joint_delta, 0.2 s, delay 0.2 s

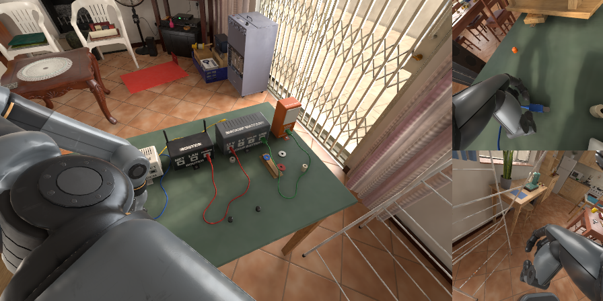R joints 92 85 -79 123 -92 115 -8, 414 -269 284, 28 -2 -96, -40 -91 -9, 7, tips 17 30 107, 25 63 109, 6 44 75, -13 40 67. L joints 60 119 -120 125 -93 50 36, 162 421 5, 25 22 -95, 88 35 31, 12, tips 17 -27 108, 26 -66 108, 6 -44 75, -13 -40 66. Torso joints 664. Base. Head 35 50. Camera 112 43 614, 53 37 -77, 57 -82 0

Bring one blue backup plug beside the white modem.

R501497500498500501501501t500500500i500500500m500500500r500500500 L495501494499496472493499t500500500i500500501m500500500r500500500 B500500500
